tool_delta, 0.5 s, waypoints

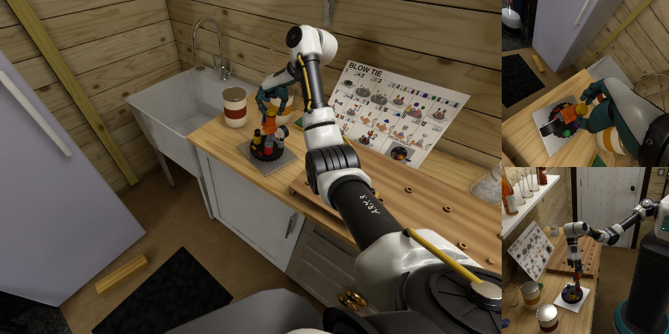R 66 409 610, 0 100 0, -94 0 34, 34, tips 15 22 125, 24 71 125, 7 71 125, -10 40 66, -21 39 59. Base. Head -21 48. Camera 1548, 0 75 67, 100 0 0

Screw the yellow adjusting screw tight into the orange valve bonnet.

R500500499499501450474t500507500i500492500m500492500r500500500l500500500 B500500500
